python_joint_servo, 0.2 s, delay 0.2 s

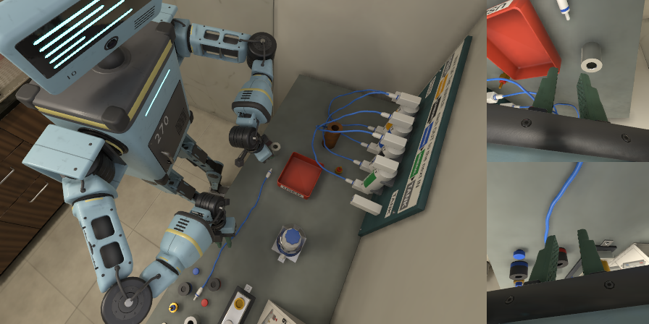R joints 87 55 -113 128 48 -92 159, 331 -320 73, 16 -41 -90, 97 25 6, 26. L joints 92 10 -100 102 61 -99 137, 421 38 143, 31 29 -90, -68 73 0, 26. Torso joints 503. Base. Camera 519 -373 935, -21 40 -89, 96 25 -12
right.servo_j([1.520, 0.954, -1.967, 2.229, 0.832, -1.608, 2.772])
right.gripper.move(0.026)
left.servo_j([1.606, 0.174, -1.748, 1.776, 1.071, -1.729, 2.383])
left.gripper.move(0.026)
torso.move(0.503)
base.move(0.000, 0.000, 0.000)

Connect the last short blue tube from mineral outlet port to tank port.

right.servo_j([1.526, 1.221, -1.951, 2.245, 0.866, -1.557, 2.805])
left.servo_j([1.515, 0.028, -1.736, 1.544, 1.088, -1.773, 2.577])
